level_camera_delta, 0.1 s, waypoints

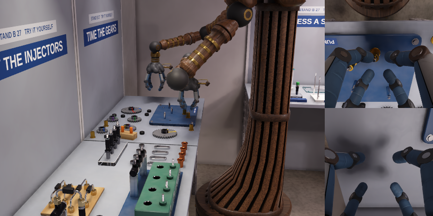R -51 632 2616, 0 100 0, -80 0 -60, 79, tips 0 -49 179, 50 0 179, 0 50 179, -50 0 179. L 153 650 2196, 0 100 0, 59 0 -81, 37, tips 0 29 177, 27 0 177, 0 -27 177, -27 -1 177. Base. Camera 742, 0 29 96, 100 0 0

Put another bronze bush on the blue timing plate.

R500500500501499500501t500500500i501500500m500500500r500500500 L501490476500500500521t500511501i513500502m500487502r487501502 B500499500
